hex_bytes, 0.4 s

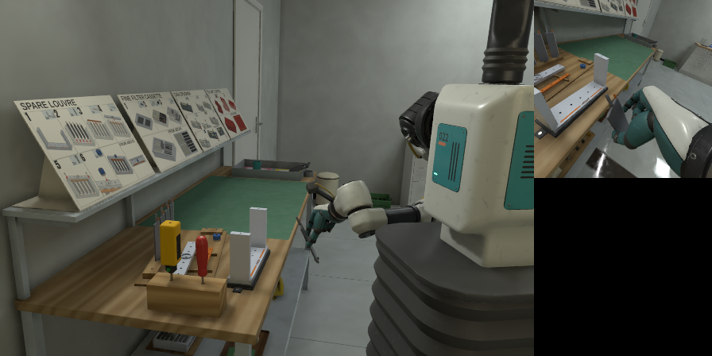R 128 434 1092, -41 91 12, 0 -13 99, 26, tips 14 18 124, 14 74 125, 7 45 63, -10 43 55, -22 42 51. Base. Camera 580, 1 23 97, 100 -2 0

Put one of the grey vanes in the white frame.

B4E9C59DF7A3A4B931E45800800800800800800800800800800800800800800800800800800
